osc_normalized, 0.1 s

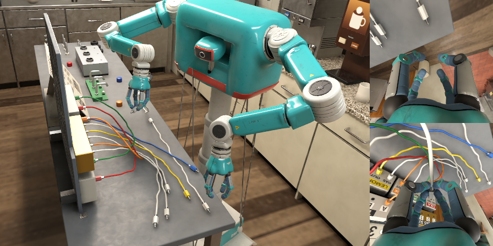R 361 -124 217, 21 11 -97, 30 94 17, 13, tips 0 -11 122, 11 0 122, 0 15 123, -16 0 123. L 396 364 141, 15 19 -97, -99 -2 -16, 37, tips 0 25 123, 26 0 123, 0 -25 123, -26 0 123. Base. Camera 1040 860 881, -59 -61 -52, -74 66 6

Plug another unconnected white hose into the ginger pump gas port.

[0.000, 0.000, 0.000, 0.000, 0.000, 0.000, 1.00, 0.000, 0.000, 0.000, 0.000, 0.000, 0.000, 0.000, 0.000, 0.000, 0.000, 0.000, 0.000, 0.000, 0.000, 0.000, 0.000, 0.000, 0.000, 0.41, 0.000, 0.000, 0.000, 0.000, 0.000, 0.000, 0.000, 0.000, 0.000, 0.000, 0.000, 0.000, -0.009, -0.010, 0.076]
